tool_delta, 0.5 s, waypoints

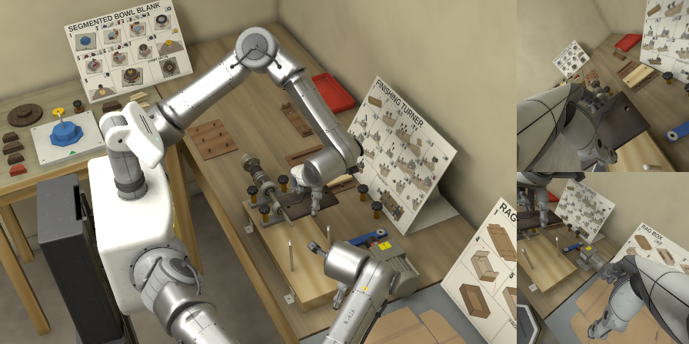R 105 1245 969, -24 97 6, 75 15 65, 89, tips 10 -2 134, 25 103 136, 6 104 135, -12 104 131. L 23 1276 1307, -6 100 -1, 38 1 -92, 84, tips 11 -2 134, 25 -102 136, 7 -102 135, -12 -46 60. Base. Camera 1492, -6 66 74, 100 9 0

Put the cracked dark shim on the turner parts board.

R500499500500500500499t500499500i500500500m500500500r500500500 L579333517501500500485t502467497i499515501m499516499r500500500 B500500500
